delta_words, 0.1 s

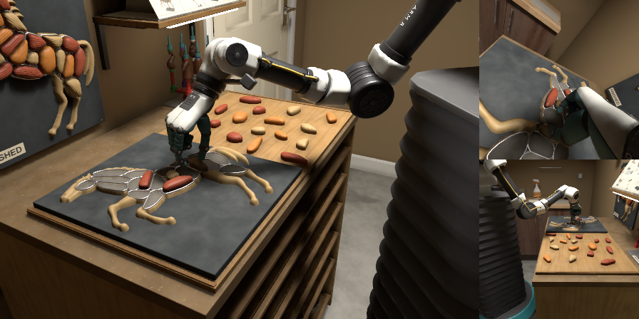R -107 401 752, 0 100 0, -75 0 -66, 18, tips 16 24 124, 15 70 126, 6 44 74, -10 40 66, -21 39 59. Base. Camera 471, -1 47 88, 100 1 0

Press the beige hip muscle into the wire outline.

R down 14 away 1 tipaway 0 close 1t500499500i500500500m500500500r500500500l500500499 B500500500
